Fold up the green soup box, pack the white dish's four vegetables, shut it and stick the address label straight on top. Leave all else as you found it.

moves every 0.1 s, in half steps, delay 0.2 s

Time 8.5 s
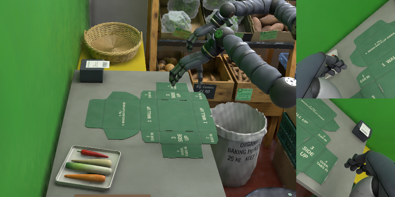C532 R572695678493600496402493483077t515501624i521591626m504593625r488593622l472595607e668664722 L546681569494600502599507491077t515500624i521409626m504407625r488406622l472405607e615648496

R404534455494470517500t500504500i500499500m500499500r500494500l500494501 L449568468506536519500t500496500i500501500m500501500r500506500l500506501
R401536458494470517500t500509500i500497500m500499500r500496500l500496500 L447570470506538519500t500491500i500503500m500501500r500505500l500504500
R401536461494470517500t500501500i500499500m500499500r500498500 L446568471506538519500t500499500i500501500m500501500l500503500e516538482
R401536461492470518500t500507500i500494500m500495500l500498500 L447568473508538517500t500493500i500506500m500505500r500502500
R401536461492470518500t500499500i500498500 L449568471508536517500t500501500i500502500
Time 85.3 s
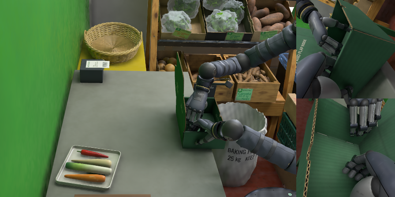C532 R569735587500600501456501410052t515513625i521580625m503581625r487581622l473583609e627703667 L563730548449585511501514401018t516459623i521425625m504427625r488428621l473427609e655712492

L499506499475494499500t500498500i500498500m500503500r500499500
L497508497476496498500i500499500
Lm500503500r500501500
Rm501503501 L497510494496498498500i500502500m500502500r500501500
Rm501502501
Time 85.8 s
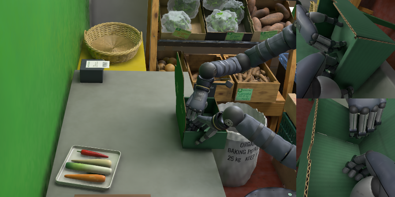C532 R569735587500600501456501410053t515513625i521581626m504582625r487581622l473583609e627703667 L563729548450586492506495400021t516460624i521423625m504426625r488428621l473426609e651710492

Lt500498499i500501500
Ri500497500 Lt501494497i500504499m500505499r500501500
Lt502483492i500510498m501508498r500502500l500501500
Lt503473486i500516497m501511497r500503499
Rm501501501 Lt503474487
L497508494500500497500
L496508493506500497500t503476488r500503499
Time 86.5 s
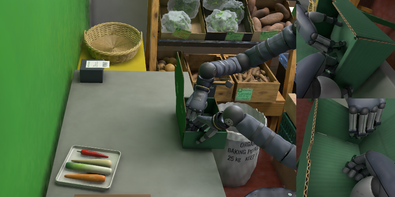C532 R569735587500600501456501410053t515513625i521581625m504581625r487581622l473583609e627703667 L563729548449586492506495400018t516458623i521424625m504426625r488429621l473427609e651710492

L496508493510498499500
L497508491513498499500r500504499
L497506491513500499500
L496506493513500499500
Ri499497500 L496506493513498499500
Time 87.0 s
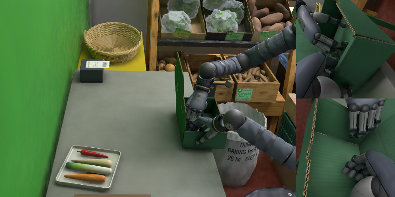C532 R569735587500600501456501410052t515513625i522580625m504581625r487581622l473583609e627703667 L563730547449586502506505400017t515457622i521424625m504426625r487428621l473427609e654711491

Rm500501501 L497504491514498501500i499515497m500512497
L496504493514498501500
L496504493513500499500
L496502496510500499500
L496502496507498499500t505478490m501512496r501507498l500502500
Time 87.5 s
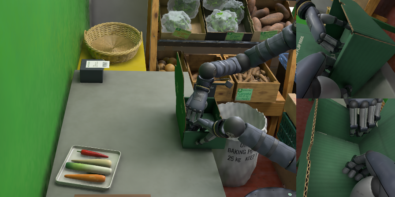C532 R569735586500600501456501410052t515513625i521580625m504580625r487581622l473583609e627703667 L563730547450586510506516401014t514456622i521427625m504427625r487427621l473427609e656712491

L497502497506498500500
hold
hold
hold
hold
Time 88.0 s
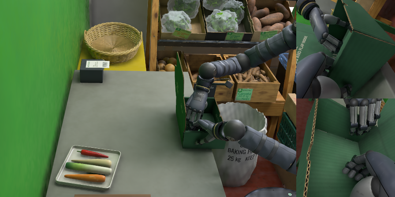C532 R569735586500600501456501410052t515513625i521580625m504580625r487581622l473583609e627703667 L563730547449585513506519402011t515454622i520429624m505428625r488428621l473427609e657712491

hold
Rm501502501 L494504500i500511497m500512496
hold
Ri500498501
hold
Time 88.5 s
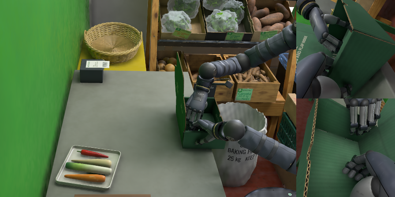C532 R569735586500600501456501410052t515513625i521580625m504581625r487581622l473583609e627703667 L563730547449585513506519402010t515454622i521430624m504429624r488428621l473427609e657712491

hold
Ri500498500m500501501
hold
hold
L496504501487500498500t504483493i500507498m500507498l500503500
L497504503473500498500t503490496i500503499m500505498r500504499
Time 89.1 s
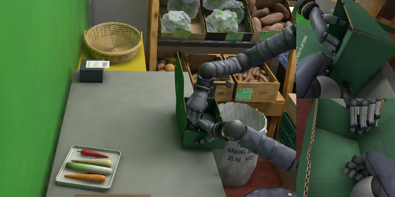C532 R569735586500600501456501410052t515513625i521580626m504581625r487581622l473583609e627703667 L563730547449585513506519402009t515454622i521431624m504430624r488428621l473427609e657712491

Ri501499500 L497506503468498497500t502493498i500501500m500504499r500504499
L499508501469498499500t501496498i499500500l499500500
L497510500480498499500t500498499i499500500r500502500
Rm499500501
L497510497497500497500t500498500i501500500
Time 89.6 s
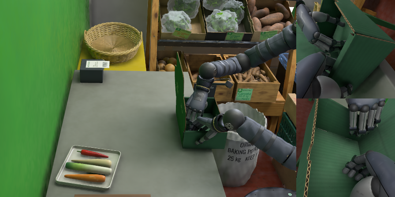C532 R569735587500600501456501410053t515513625i521581625m505581625r487581622l473583609e627703667 L563730547449586492506495400011t516455622i520428624m504430624r488431620l473429609e652709491

Lt500499500i501499500m500503500
Rm499499501
Lt501496499i500501500l500501500
Lt502486494i500507499m500506498r500502500
Lt503475487i499513497m500510497r500504499l500502500
Li499513497r500505499l500501500
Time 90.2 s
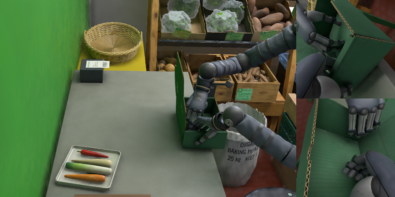C532 R569735586500600501456501410052t515513625i521580625m504581625r487581622l473583609e627703667 L563730547450586492506494400010t515454622i521429624m504430624r488431620l472430609e651709491

L497506497501500499500m501511497
L496506496507500499500
L496504496510498499500t504477488r501505499
L497504497513498499500i500510498l500501500
L497502497516500499500m500510497
L497502497514500501500r500506499l500502500
